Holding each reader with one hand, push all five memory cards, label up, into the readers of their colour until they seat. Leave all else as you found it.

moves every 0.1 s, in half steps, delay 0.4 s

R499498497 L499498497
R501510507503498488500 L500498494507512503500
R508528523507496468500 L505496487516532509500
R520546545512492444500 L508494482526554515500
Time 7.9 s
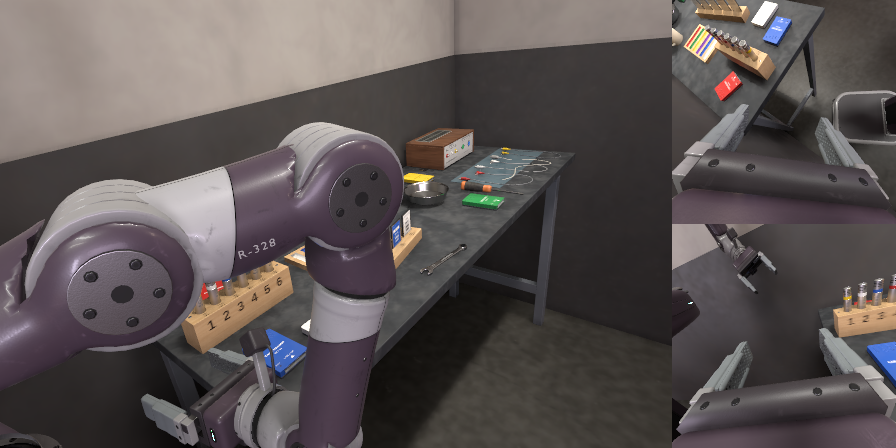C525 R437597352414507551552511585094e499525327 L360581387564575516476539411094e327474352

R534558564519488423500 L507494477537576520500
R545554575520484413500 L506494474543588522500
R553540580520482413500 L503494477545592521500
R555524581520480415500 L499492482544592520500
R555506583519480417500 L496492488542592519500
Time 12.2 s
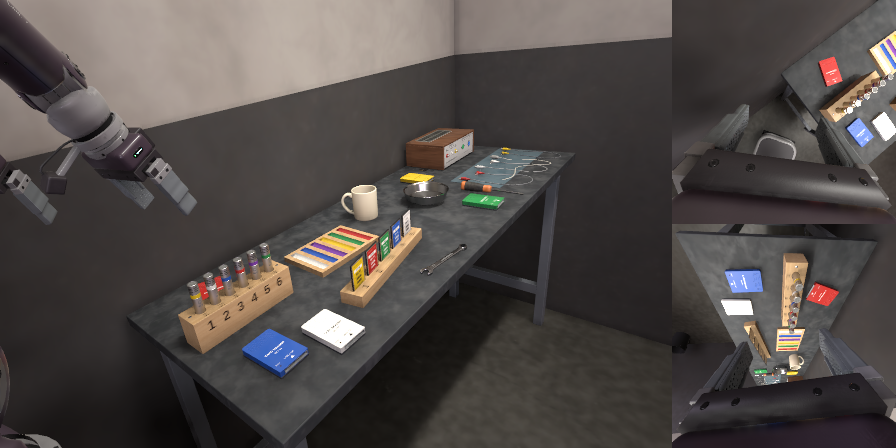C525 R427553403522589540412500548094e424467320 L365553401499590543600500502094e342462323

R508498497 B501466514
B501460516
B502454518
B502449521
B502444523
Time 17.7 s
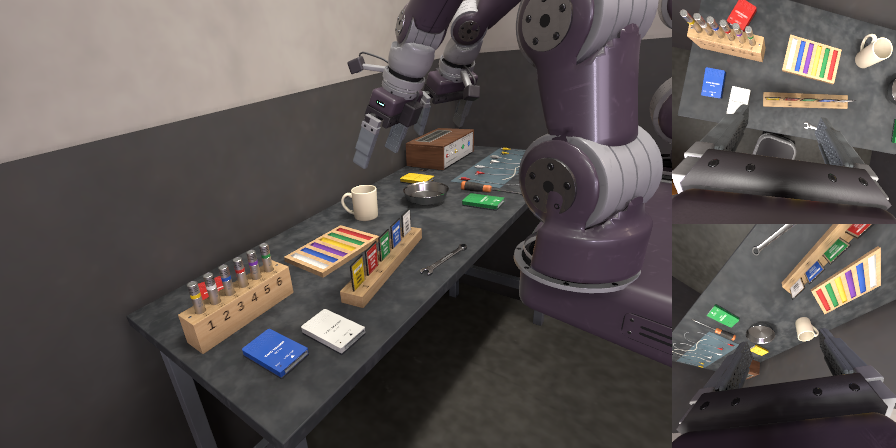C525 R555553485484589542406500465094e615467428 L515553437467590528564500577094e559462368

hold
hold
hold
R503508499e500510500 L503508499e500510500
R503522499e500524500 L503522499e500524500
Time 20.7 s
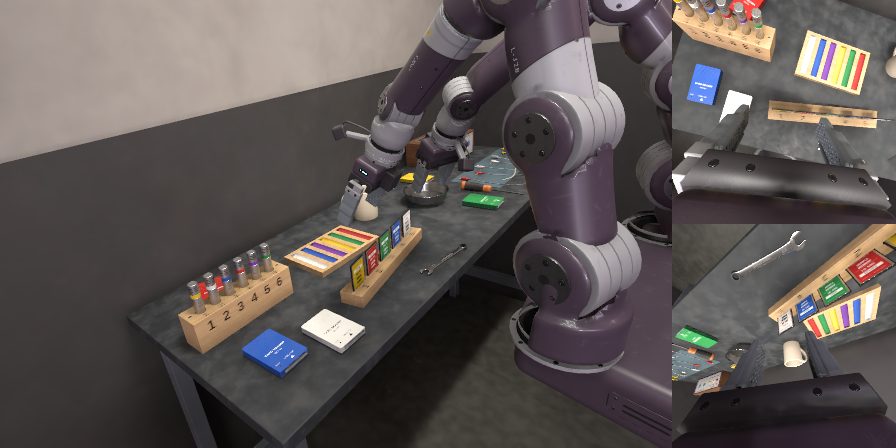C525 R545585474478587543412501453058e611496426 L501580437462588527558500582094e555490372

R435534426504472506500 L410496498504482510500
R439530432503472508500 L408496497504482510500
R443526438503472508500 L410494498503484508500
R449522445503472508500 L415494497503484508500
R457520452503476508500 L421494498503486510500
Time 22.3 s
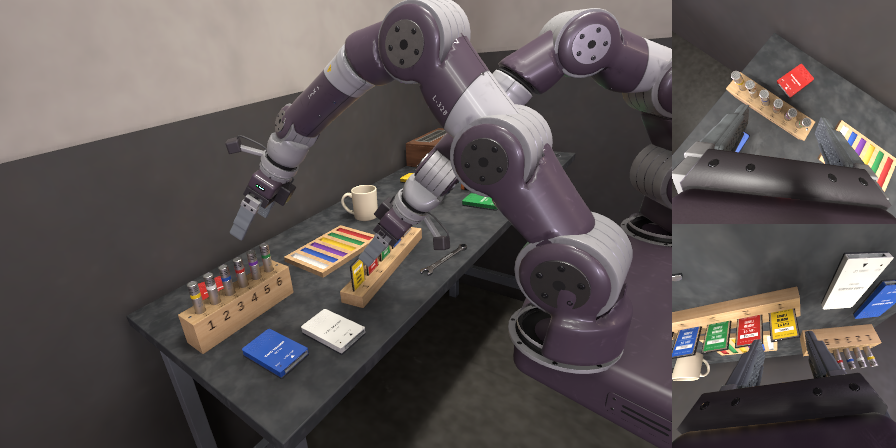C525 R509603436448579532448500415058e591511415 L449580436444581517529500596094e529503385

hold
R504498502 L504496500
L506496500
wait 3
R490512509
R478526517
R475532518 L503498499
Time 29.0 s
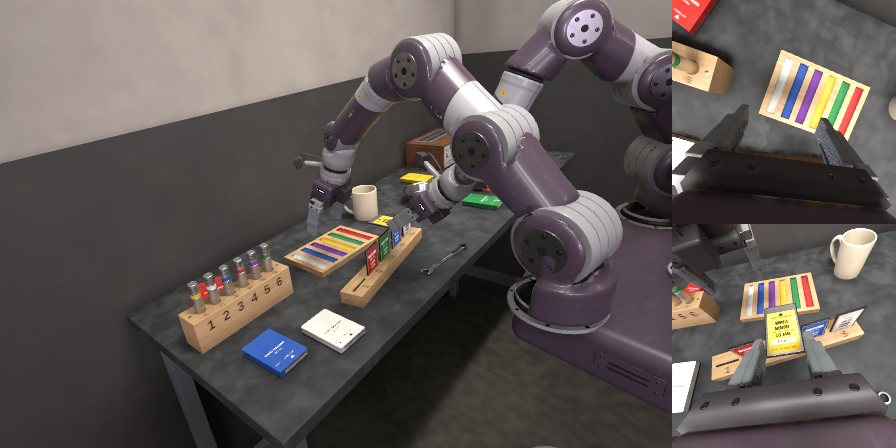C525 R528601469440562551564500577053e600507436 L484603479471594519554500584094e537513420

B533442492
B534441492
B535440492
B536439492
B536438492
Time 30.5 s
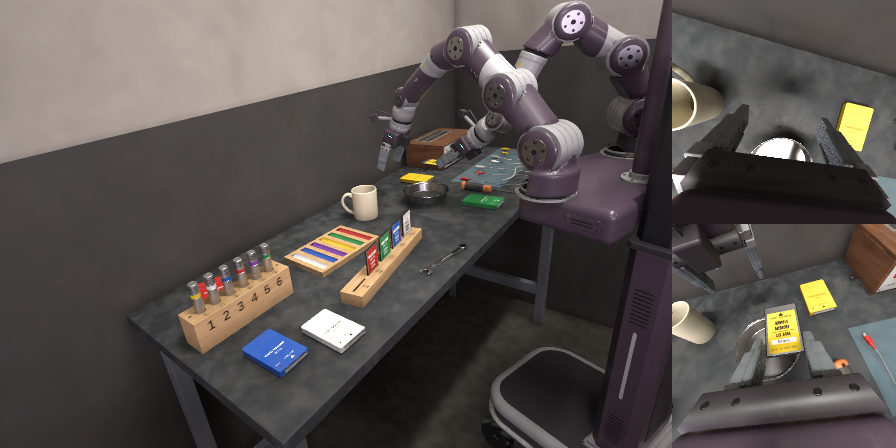C525 R580601575444562556571500571053e649507535 L537603589473594521561500579094e584513525

L500498496500500500500 B516472496
B513478497
B509484498
B506490499
B503495499
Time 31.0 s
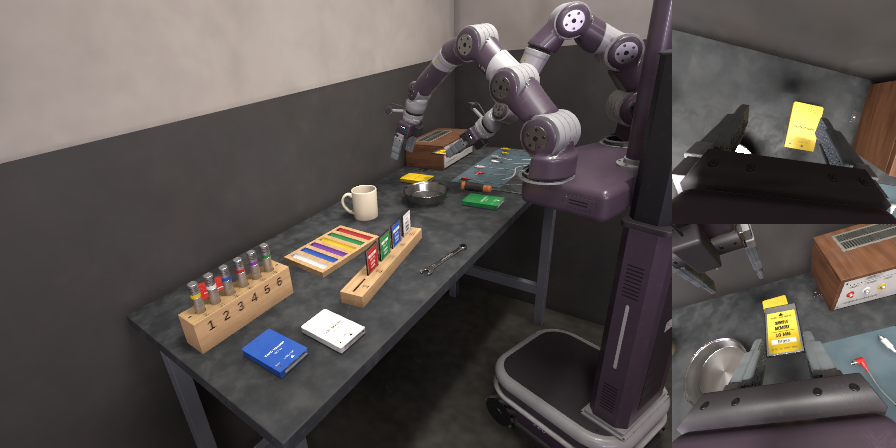C525 R594601600446562557572500569053e662507559 L551603615473594522563500578094e597513550

hold
hold
hold
hold
hold
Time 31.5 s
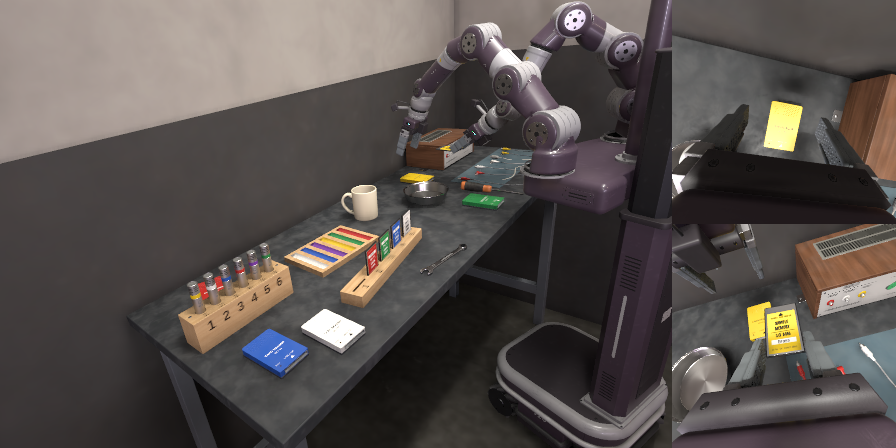C525 R599601609446562557573500569053e666507567 L556603624474594522563500577094e602513559

L504512500
L504528500
L506548502500502500500
L505564504
L507570505502504501500
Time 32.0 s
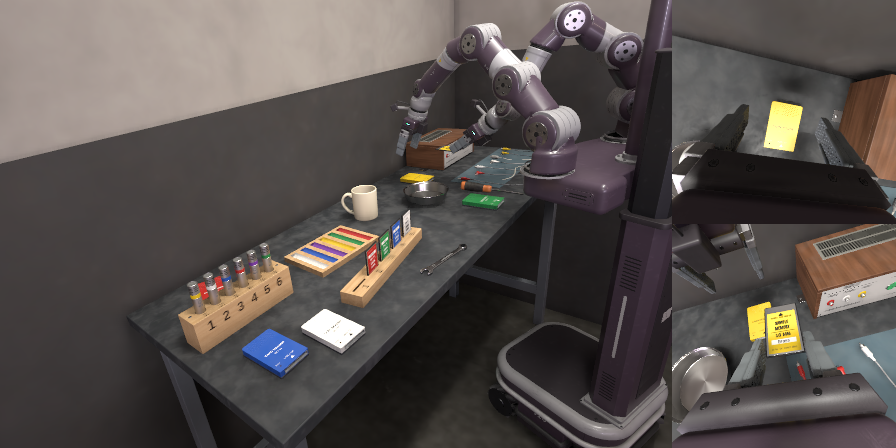C525 R599601609446562557573500569053e666507567 L556603624474594522563500577094e602513559

L507570505
L506562502499502502500
L504552500
L504534500
L503520499
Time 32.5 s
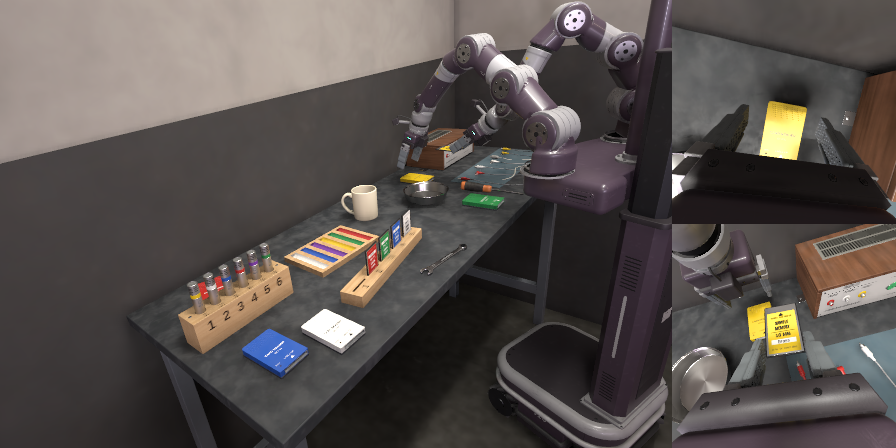C525 R598601609446562557573500569053e666507567 L557618625474594522565500576094e599520564

L503508499
hold
hold
L501498498500500500460
L501498498500500500460
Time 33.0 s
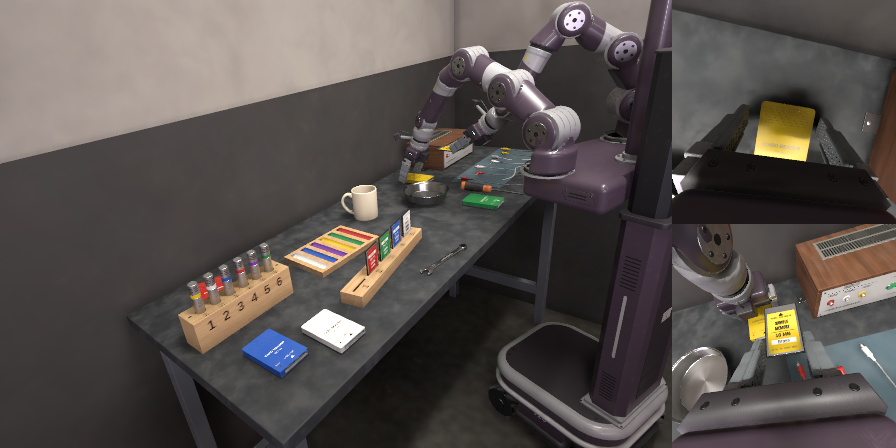C525 R599601609446562557573500569053e666507567 L558631625474594522565501576094e598527569

L503498499502500501460
L503498499500500500490
L502498501500500500490
L502498501500500500490
hold
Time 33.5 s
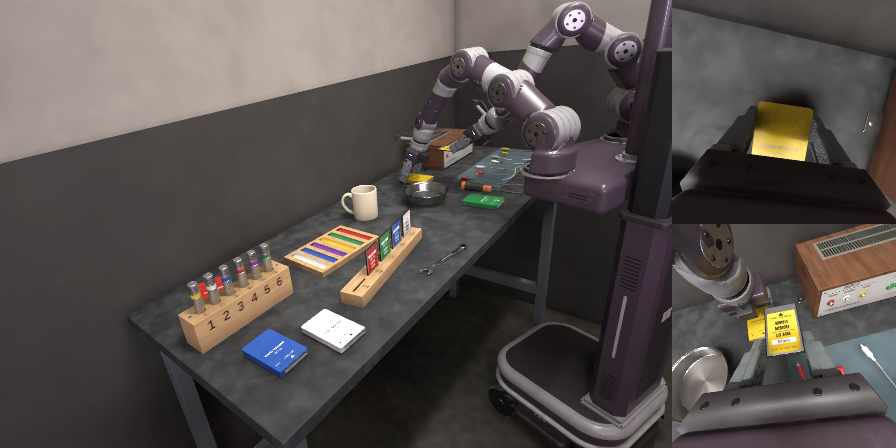C525 R599601609446562557573500569053e666507567 L558631625474594522565500576072e597527569

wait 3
R501498498 L503486499
R497500492500498500500 L501470498
R482502475500492500500 L495448496
R465506458499486502500 L488432493500498500500
R452510443499482502500 L471430486500494500500
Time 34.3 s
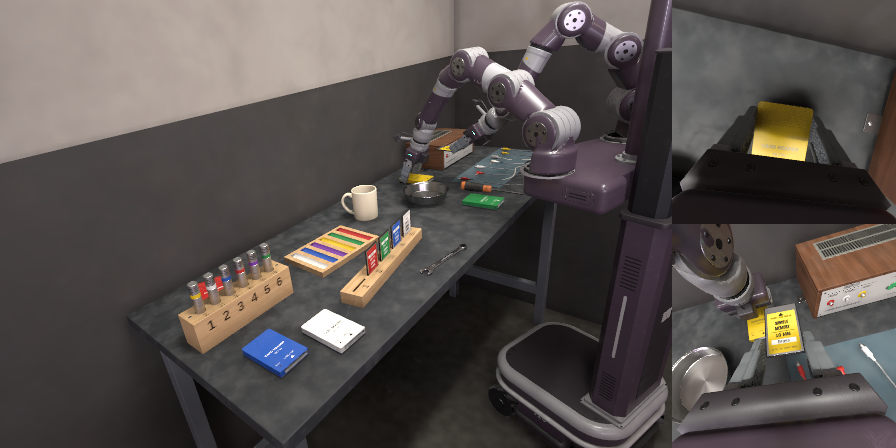C525 R599601609446562557573500569053e666507567 L558631625474594522565500576072e597528569

R447510439499478502500 L456438482500490500500
R457508458499482502500 L459456485500492500500
R473502480499490502500 L471474490499494502500
R484498496 L487486495
R491496505
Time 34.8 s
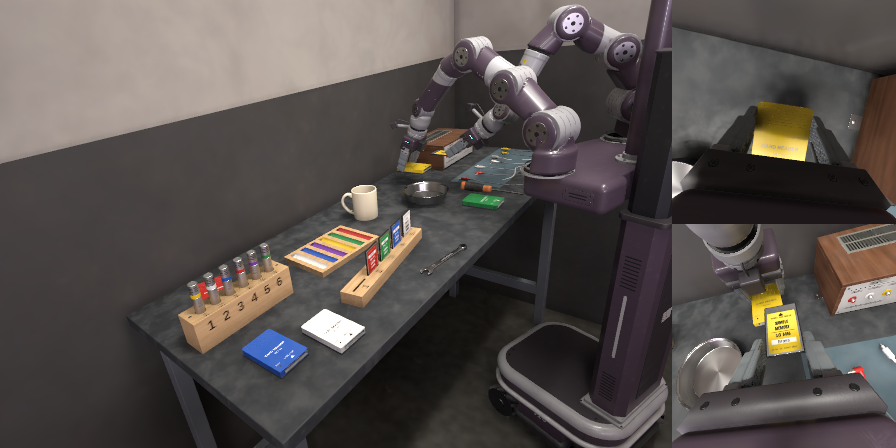C525 R591603600441562552566500575053e663509564 L554617624474594522564500577072e598520564

R495498507
R497498503
hold
hold
hold
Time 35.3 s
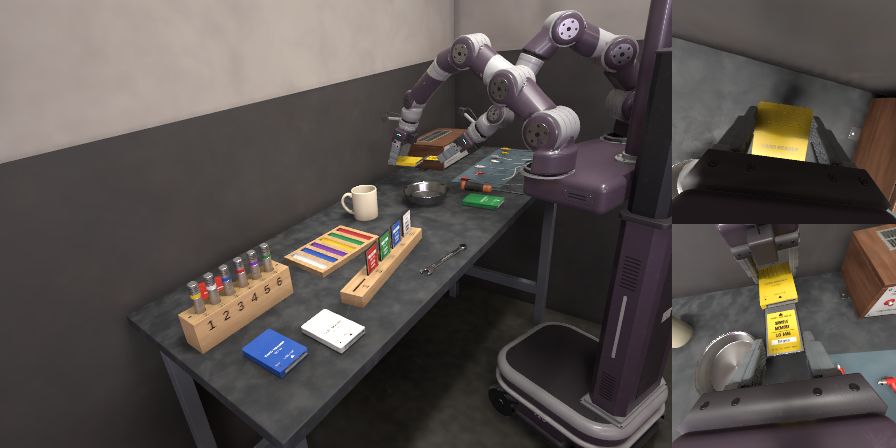C525 R583604595436562546560501580053e660512563 L547611621472594520560500580072e596518561

R496512509501498503500
R487526516501496503500
R488520513
R494508508
R495500507
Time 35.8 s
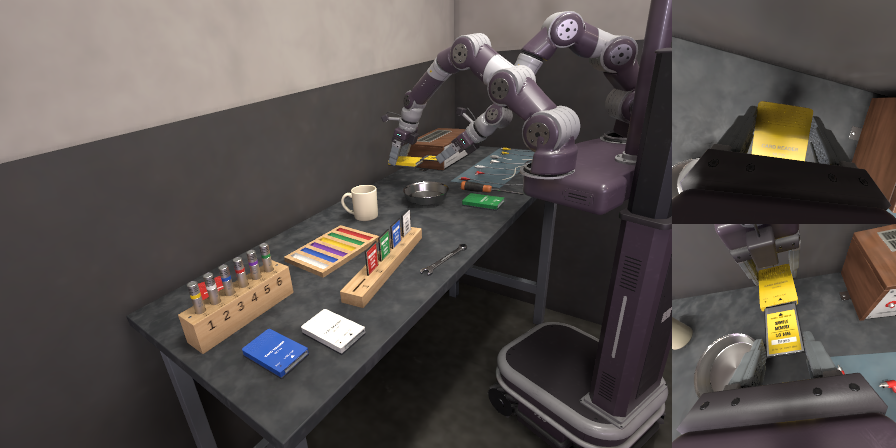C525 R582604596436561546559501581053e659512563 L547611621472594520560500580072e596518561

R491500507
R484498513
R477498519
R474498522
R471498523
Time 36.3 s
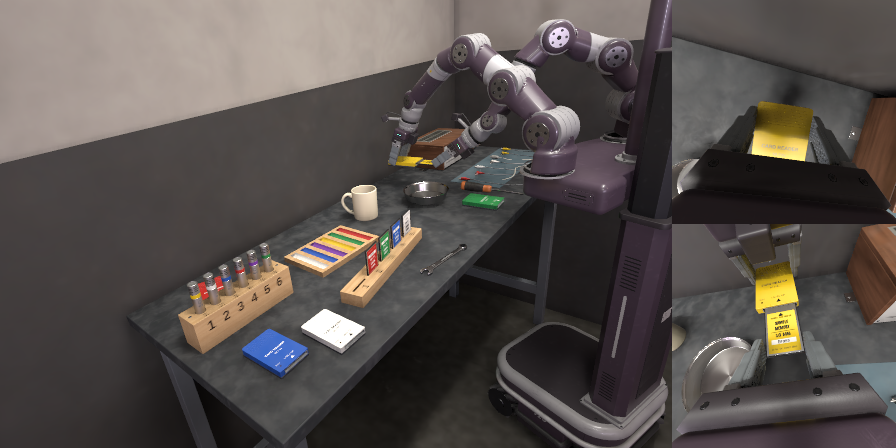C525 R579609599435561546558501581053e656516566 L547611621472594520560500580072e596518561

R471496523
R475496520
R483496515
R492496508
R497496503
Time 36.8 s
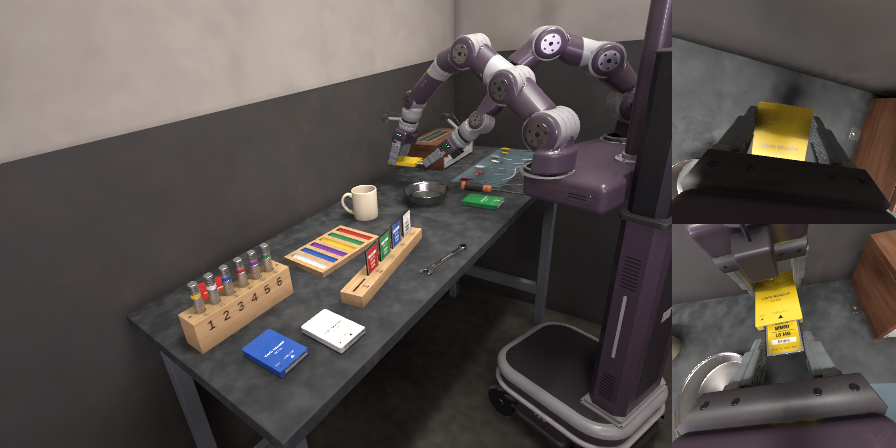C525 R571609605435562545558501581053e653520569 L547611621472594520560500580072e596518561

R500496500
hold
hold
R502496501499500502510
R502496501499500502508
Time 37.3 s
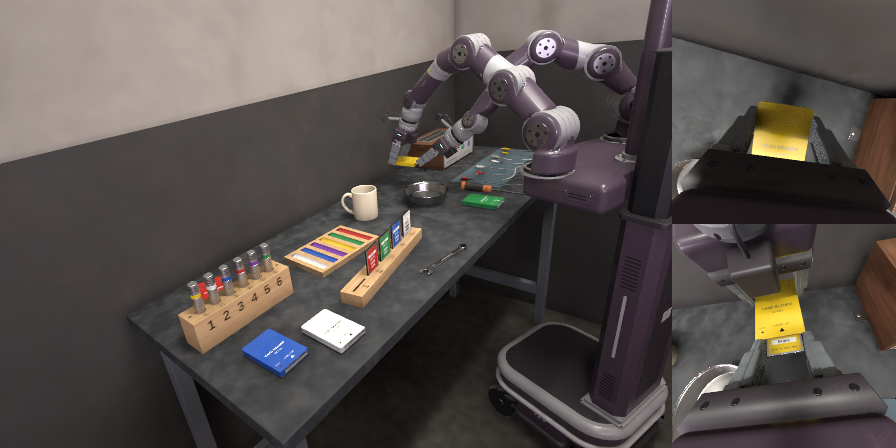C525 R567609608435561546558501581053e651522571 L547611621472594520560501580071e596518561

hold
hold
R508500497508500508500
R517502490518502518500
R521504485523502529500
R519502484525500534500
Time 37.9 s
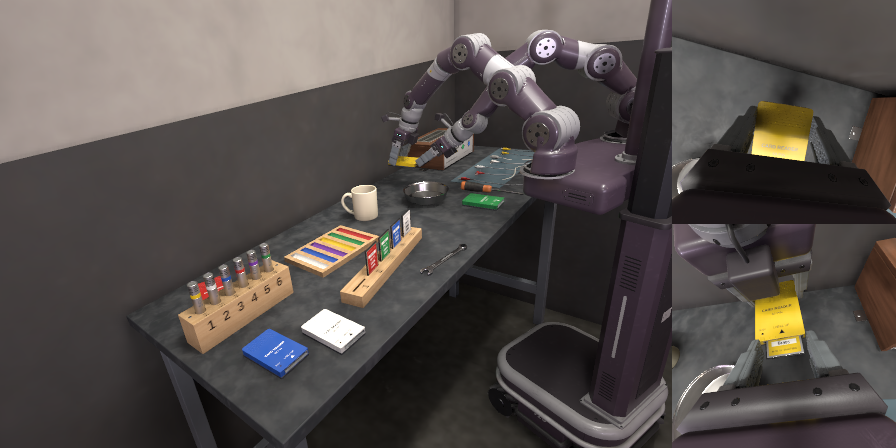C525 R567609608435561545558502581061e651522571 L547611621472594520560500580071e596518561

R513502488520500525475
R509500495
R505498498503500503500
R503498499
R499498502
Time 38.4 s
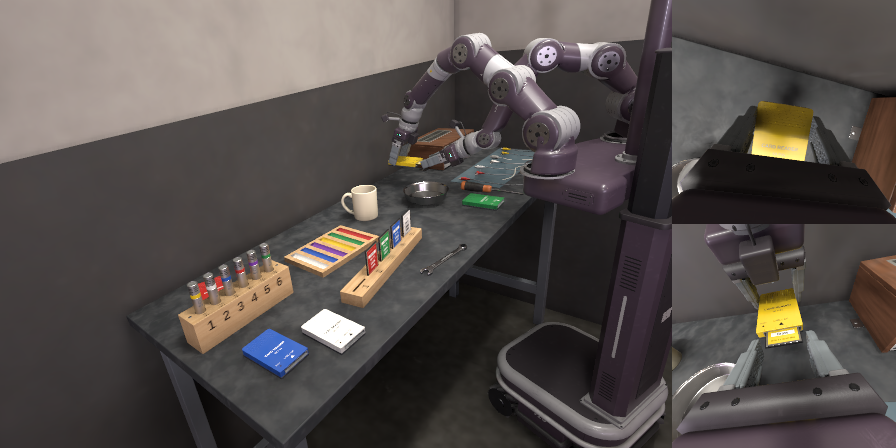C525 R571610605425537554558500581061e650527568 L547611621472594521560500580071e596518561

R492498508
R487498512
R484498513
R483498515
R481496516
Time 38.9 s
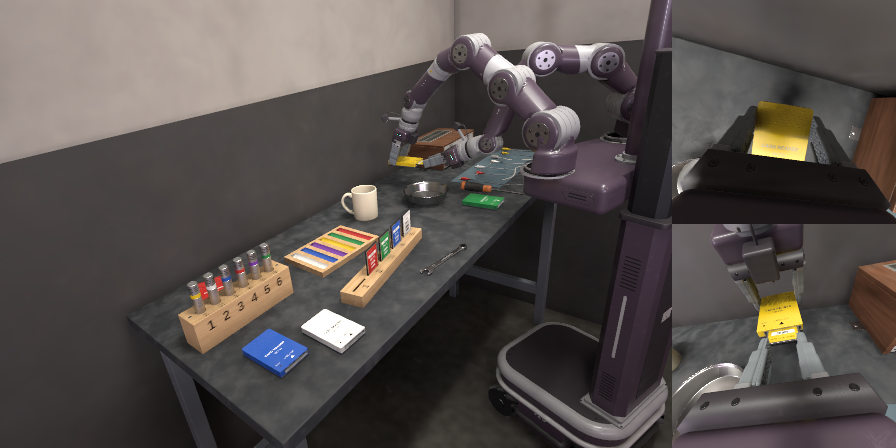C525 R571610605424534555559500581036e649530567 L547611621472594521560500580071e596518561

R480494518 L512500492496500494500
R478492517
R481492516
R481492514
R493490506
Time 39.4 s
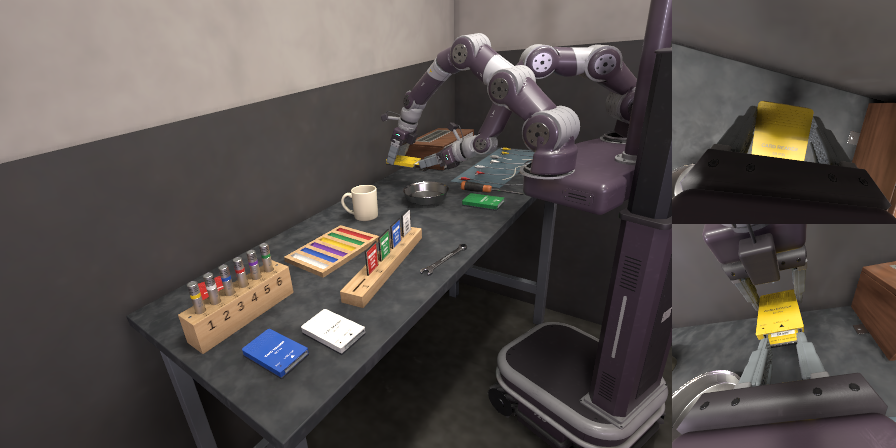C525 R567611608424535555559499581036e647531569 L545610623470593522560500580072e596518561

R512488492
R525484482494500498523
R531482478485500483500 L509500493
R530484480483500478500
R521486485487500484500
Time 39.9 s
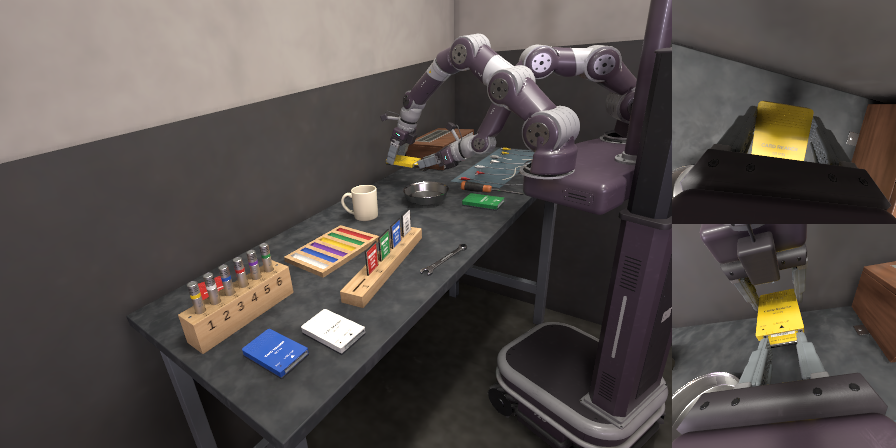C525 R567610608424535555559499581036e647532569 L545611623471593522560500580071e596519561

R513490490493500491500
hold
hold
hold
R517488518500504500500 L518496503500502500500
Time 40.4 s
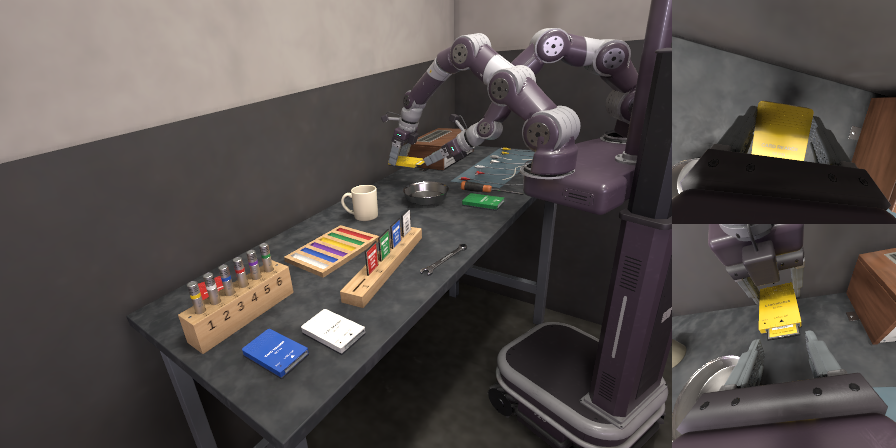C525 R574607603430550551559500581059e653521567 L547611621473594521560500580071e596518561

R533478540500510500500 L535498510500504500500
R557470567497518501500 L548508515500508500500
R575464585494526504500 L551522517500510500500
R574470582486534514500 L537542511500508500500
R563480567475540524500 L517556505
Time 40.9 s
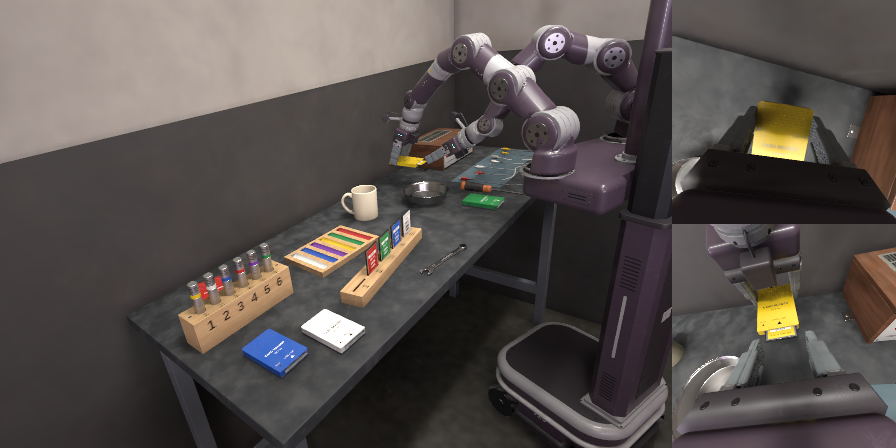C525 R576605606432551552560500580059e654520567 L549611622473594521561500579071e596518561

R540490540461546536500 L506562500
R517498516451548545500 L503558499
R507500503447550550500 L501542498
R504498500446550551500e501498503 L501526498
R503498497446550551500 L503510497
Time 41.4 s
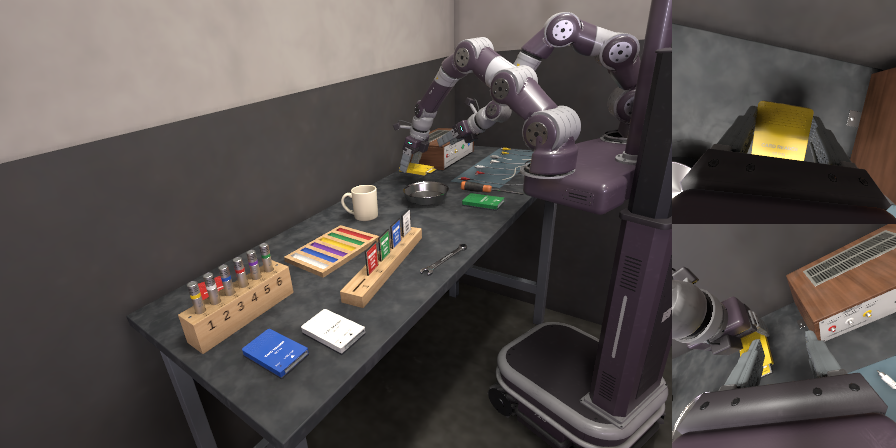C525 R593598625441552562579521557059e664512574 L558622625474594522565500576071e599521565

R503500499446550551500 L503506497502500501522
R503500499449552550500 L503504499502500501500
R503500499449552550500
R503500497447552550500
R503498497448554548500 L501494498
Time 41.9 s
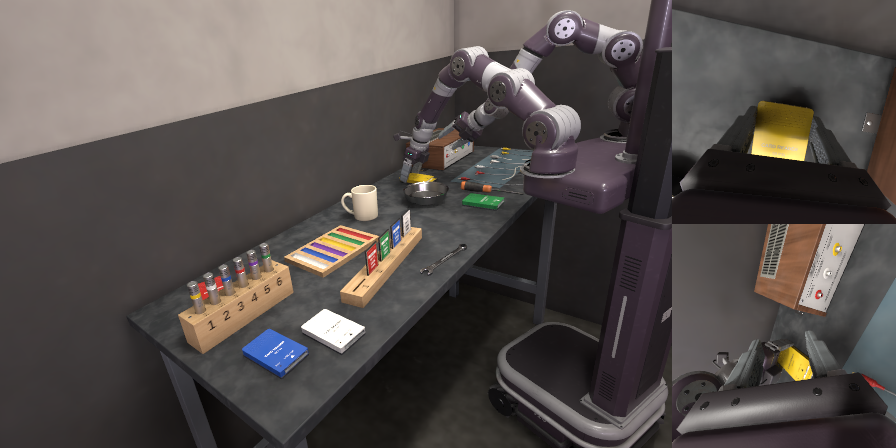C525 R594599626445557561568573493059e666512575 L558631625474594522566500575074e597527569

R503498497450556549500 L501484498501500503500
R503500497450556549500 L501468498503500503500
R503498499451556547500e501498503 L502446501505500504500e505484493
R502498496451556547500 L498426499506498507500e517458475
R496498490451556545500 L490422487507496509500e515452469
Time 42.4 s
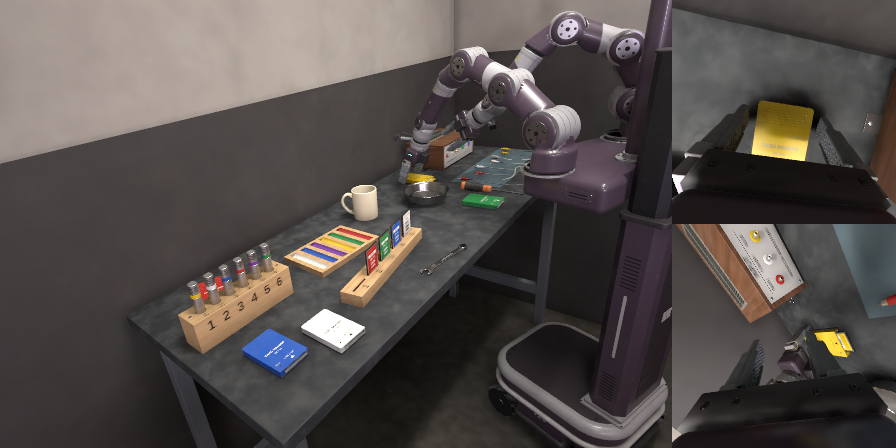C525 R594599626448562559510573432059e668512574 L558631625474594522566500575093e597527569

R485492479455554542500 L477428471507492509500e507454462
R468486457461544532500 L453446446507484509500e494462456
R450480436470532520500 L431464422505478509500e482470454
R437476422478518506500 L418476404505472509500e476476453
R431476415484506496500e476496486 L413480397505470509500e471480454
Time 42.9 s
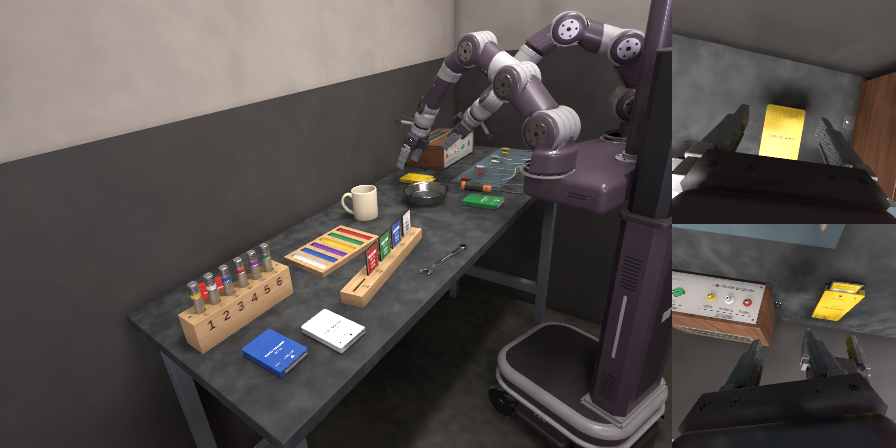C525 R593599625451567556443524421059e669512574 L556614624467591527564500577093e601517563

R438482420488498493500e464510472 L413480397503470510500e484492476
R450488432490498494500 L417480401503472510500e475494460
R467494454492498494500 L425482413504474510500e477498462
R482498475 L438484425503478510500e482500471
R493500491498498499500 L459488448501484509500e487502479
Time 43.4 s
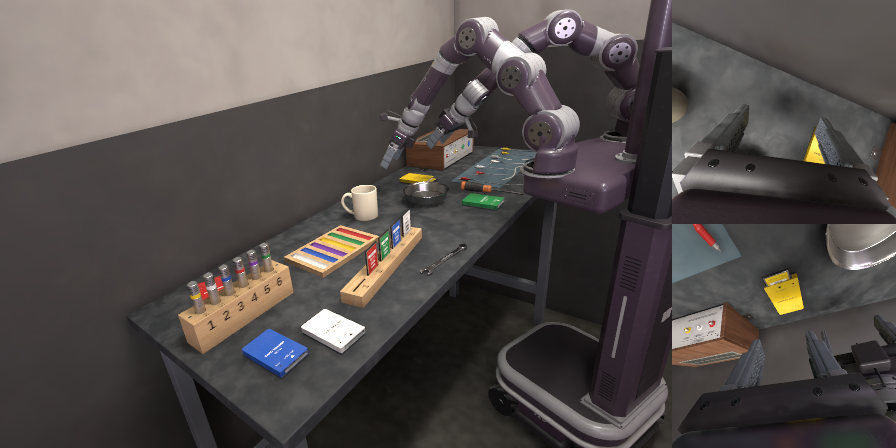C525 R577593605456575549426501433059e661511567 L535606600455586523545500590093e597509550

L476492469500490506500e491504490
L489494485e495502496
R504498500 L498496495499498502500e496502498
Le497502501
hold
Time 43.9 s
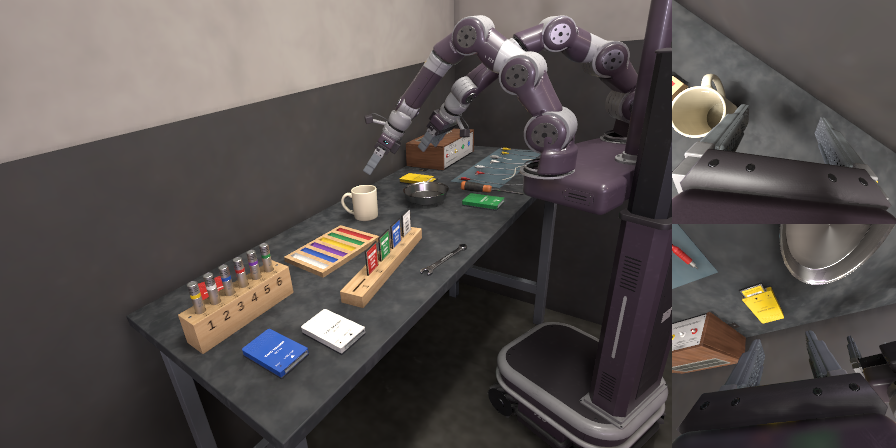C525 R570593596459579545427501432059e655514563 L518602581444582516527499596093e592507540

L503498499
hold
B497504502
B491510505
B485517508
B480524512
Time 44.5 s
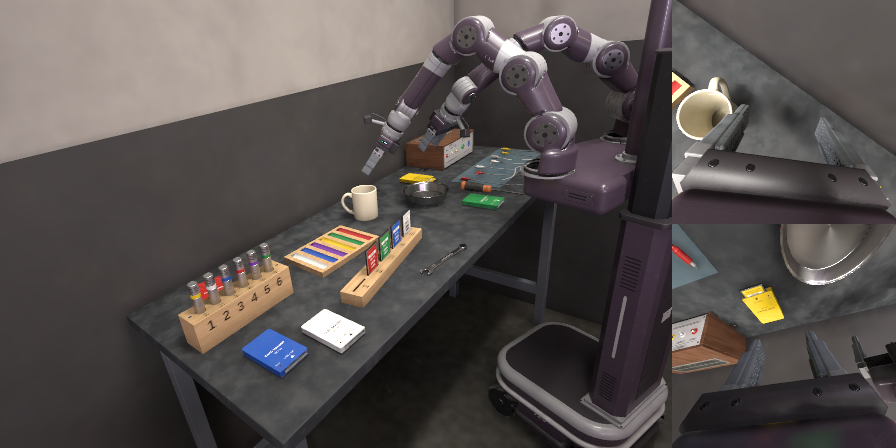C525 R570593596459579545427500432059e655514563 L517602580443581515525500597093e591508540

B474531515
B469536518
B465541520
B462545522
B459548524
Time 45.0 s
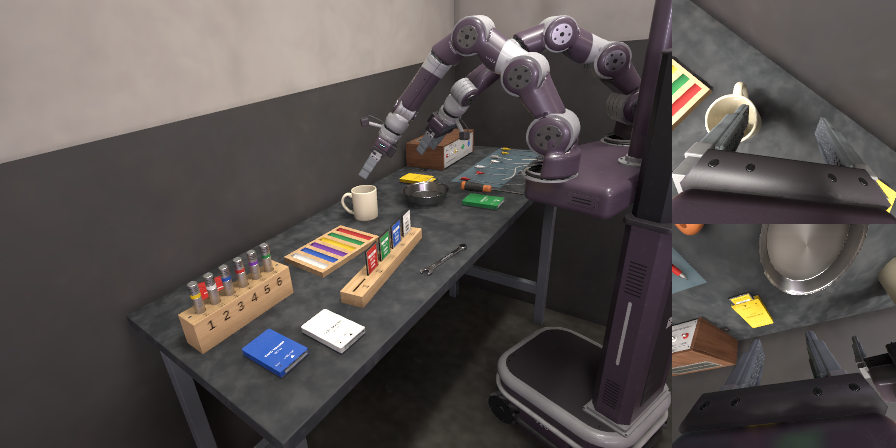C525 R566593585457579544429500430059e651514554 L513602567443581513523500597093e588507528

B457550525
B456551525
B456550525
B456549525
B458548524
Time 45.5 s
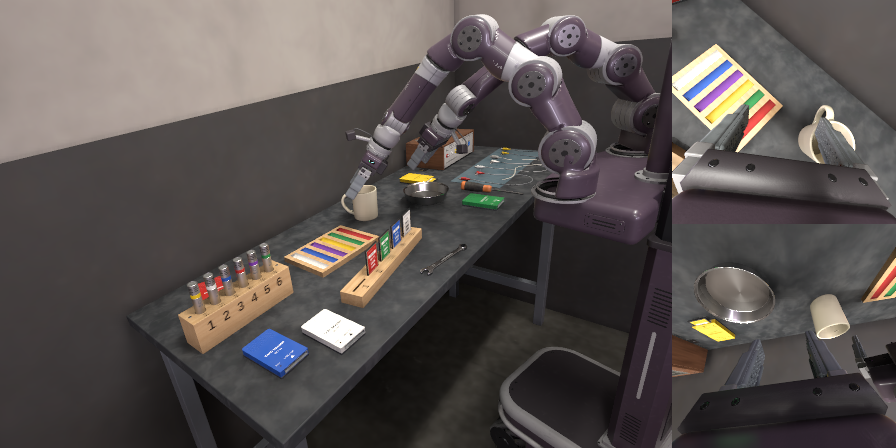C525 R551593546454579540434500425059e639514522 L500602524442581509515500599093e578507492

B461545523
B465541521
B469536518
B474531515
B479525512
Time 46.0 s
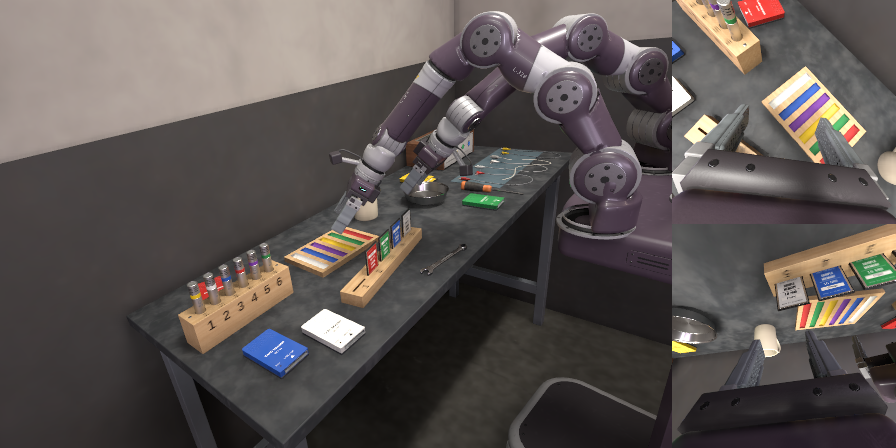C525 R539593498451579536442500419059e629514483 L491602471441581503505500600093e571507447

B485518509
B491511505
hold
hold
hold
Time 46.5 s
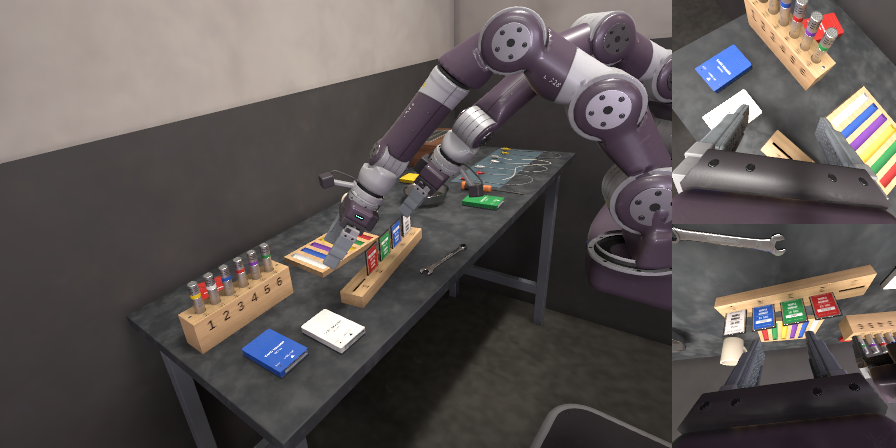C525 R533593465448579533447501415059e624514456 L486602435441581499499500600093e568507416

hold
hold
hold
hold
hold
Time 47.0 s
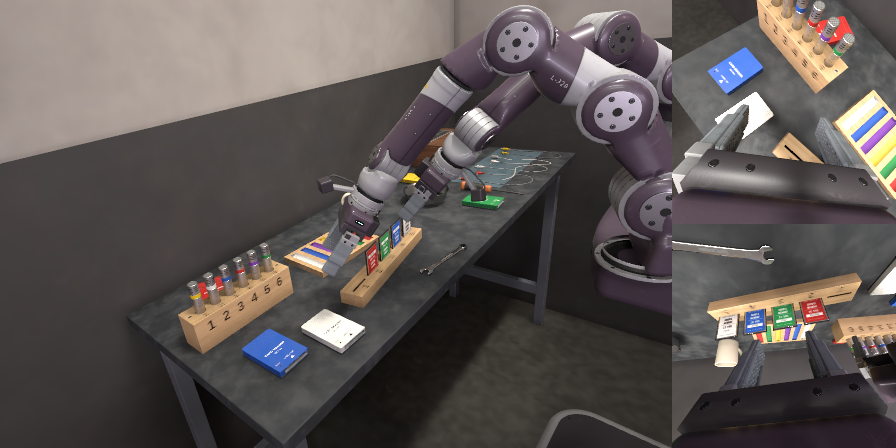C525 R533593461448579532448500415059e623514452 L486602431441581499498500600093e568508412

R493506506
R485518511
R475530518499502502500
R470538520
R479532515501502503500
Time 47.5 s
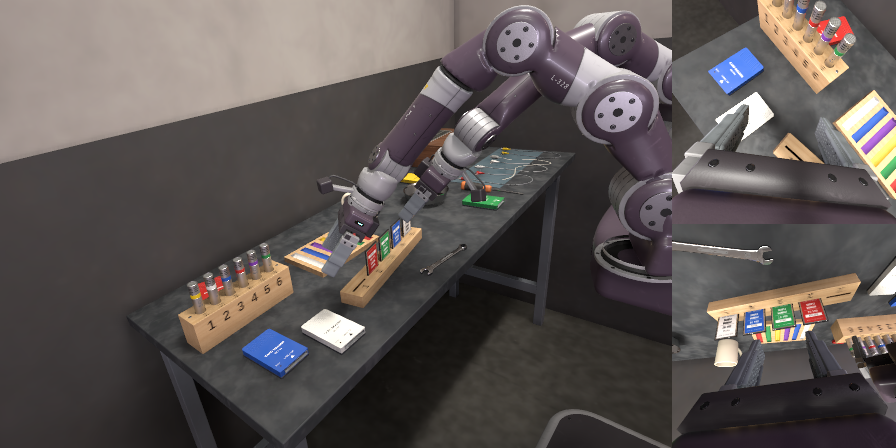C525 R533593461448579532448500414059e623514452 L486602430441581499498500600093e568508412

R490520509
R498508504
R502502501
hold
hold
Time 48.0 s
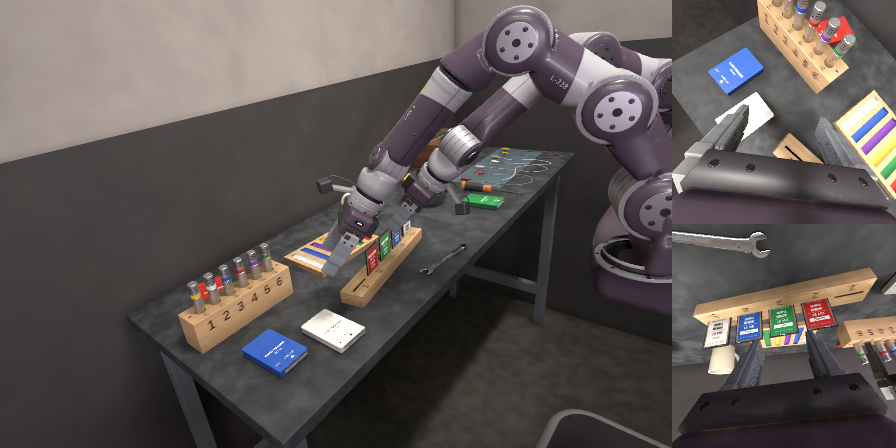C525 R526601465448579533447500415059e616522454 L486602430441581499498500600093e568508412

hold
R492514508
R483528515
R481534516
R481532514
R487524512
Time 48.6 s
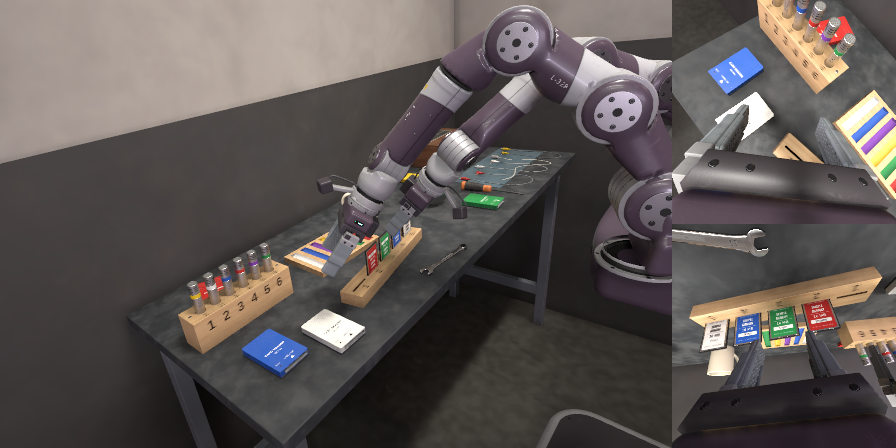C525 R525603465448579533447500415059e616523454 L486602430441581499498500600093e568508412

R491516507
R497508503
R501504503500500500460
R502498501500500500460
R502496501500500500460
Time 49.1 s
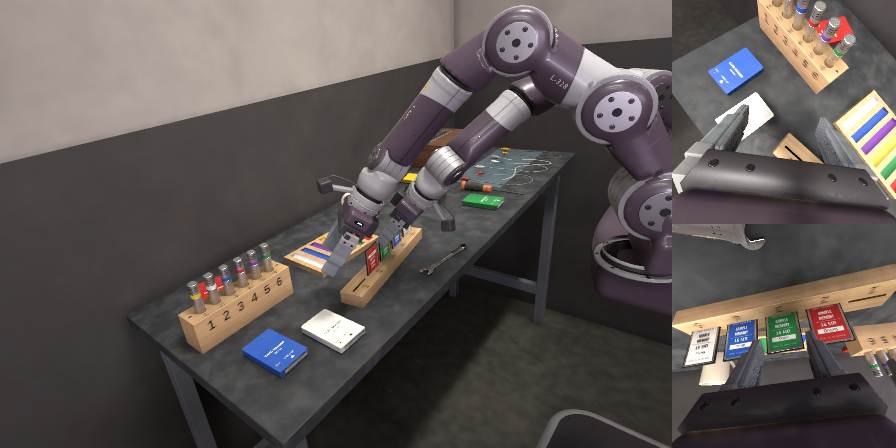C525 R520612469448579533447500415059e610532455 L486602430441581499498500600093e568507412

R503496499499500502490
R503496499499500502490
R504496500500500500490
hold
hold
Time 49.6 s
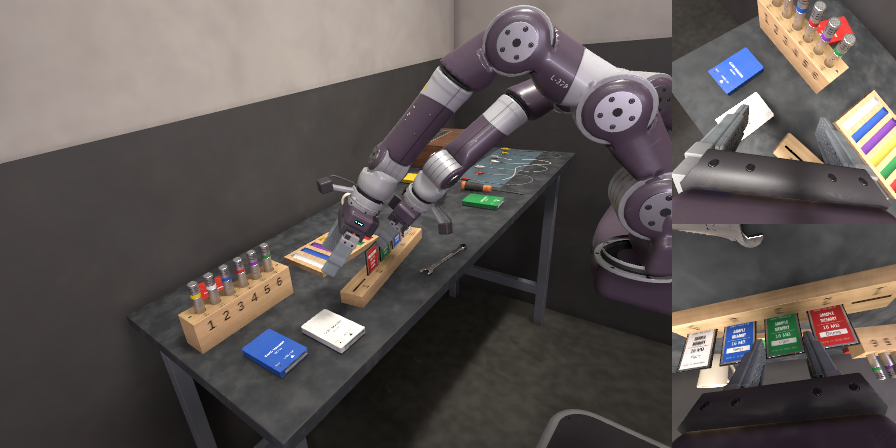C525 R519613470448579533447500415053e609533456 L486602430441581499498500600093e568507412

R502498501
hold
hold
hold
R504490500
R504482500
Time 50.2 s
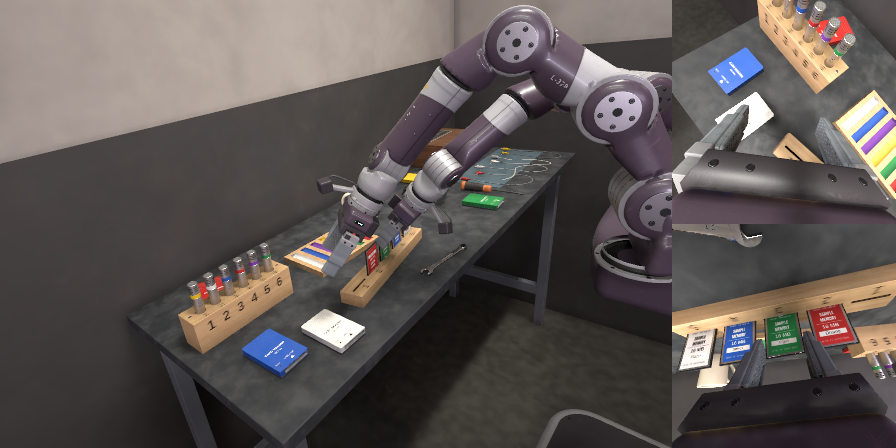C525 R519613470448579533447500415053e609533456 L486602430441581499498500600093e568507412

R503472499
R503464499
R508458497
R516456493503496499500
R531460487510486496500
R548468483520474489500 L507498503
